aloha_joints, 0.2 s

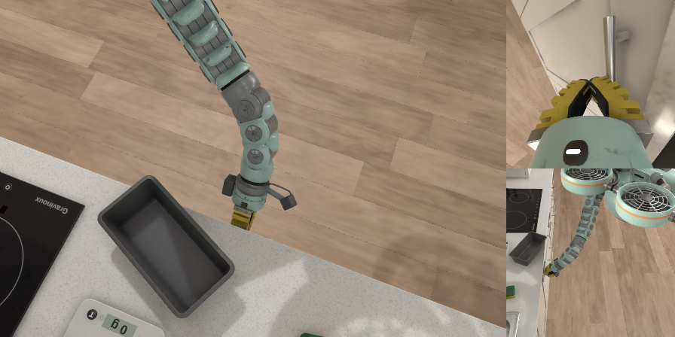R joints -88 11 -9 7 -65 -17 -2, 267 445 819, 46 48 -75, 52 53 67, 0. Torso joints 737. Camera 325 708 1775, -13 -36 -92, -92 40 -3
[-1.531, 0.198, -0.151, 0.115, -1.132, -0.289, -0.033, 0.00, 0.737]

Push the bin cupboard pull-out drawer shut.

[-1.532, 0.212, -0.139, 0.098, -1.128, -0.280, -0.009, 0.00, 0.737]
